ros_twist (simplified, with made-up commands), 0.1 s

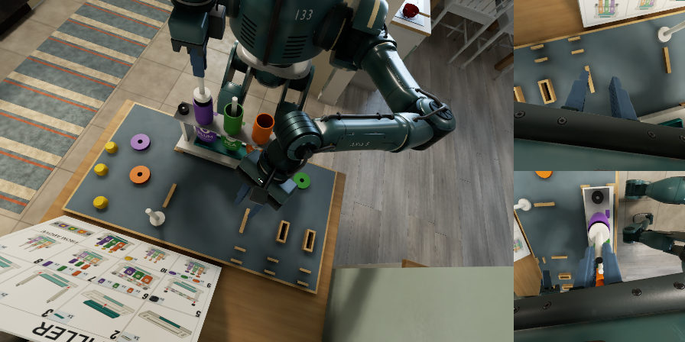R 376 -96 1073, 0 0 -100, -99 -17 0, 10. L 565 73 923, 39 -19 -90, -44 -90 0, 30. Base. Camera 702 63 1416, -41 2 -91, -28 95 14

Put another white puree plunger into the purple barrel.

right_twist: {linear: {x: -0.001, y: 0.000, z: -0.045}, angular: {x: 0.00, y: 0.00, z: 0.00}}
right_gripper: {position: 0.000}
left_twist: {linear: {x: 0.000, y: 0.000, z: 0.000}, angular: {x: 0.00, y: 0.00, z: 0.00}}
left_gripper: {position: 0.030}
cmd_vel: {linear: {x: 0.000, y: 0.000}, angular: {z: 0.00}}
